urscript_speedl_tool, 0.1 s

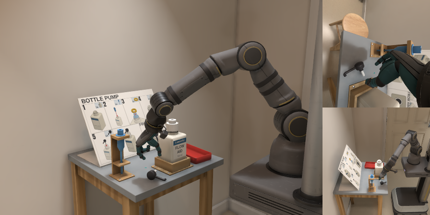R -38 373 976, 33 88 33, -94 29 18, 31, tips 12 9 104, 13 69 105, 5 37 62. Base. Camera 1263, 0 20 98, 100 0 0

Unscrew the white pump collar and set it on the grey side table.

speedl(in_tool([-0.034, -0.026, -0.081, 0.00, 0.00, 0.00]), a=5)
rq_move(156)
set_thumb([0.000, 0.000, 0.000])
set_index([0.000, 0.000, 0.000])
set_middle([0.000, 0.000, 0.000])
set_base([0.000, 0.000, 0.00])
